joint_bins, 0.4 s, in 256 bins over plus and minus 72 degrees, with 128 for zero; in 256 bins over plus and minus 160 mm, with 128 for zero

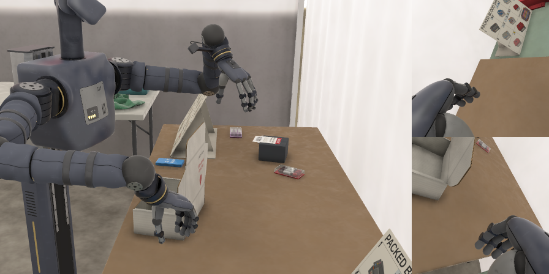R joints 79 66 -83 87 116 -64 -57, 539 -322 933, 0 1 -100, 34 94 0, 42, tips 15 18 124, 21 76 125, 4 75 125, -12 76 122, -28 78 109. L joints 79 32 -45 106 65 -102 35, 539 117 1143, 0 0 -100, -91 41 0, 96, tips 15 13 123, 21 -106 124, 4 -106 125, -13 -107 122, -28 -103 103. Torso joints 676. Base. Camera 976 -1200 1516, -35 88 -33, 93 37 1

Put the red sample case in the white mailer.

128 128 128 128 128 128 128 112 128 128 128 128 128 128 128 128 128 128 128 128 128 128 128 124 132 126 123 118 132 131 221 128 120 130 128 136 130 128 134 128 128 135 128 128 136 132 128 128 128 128
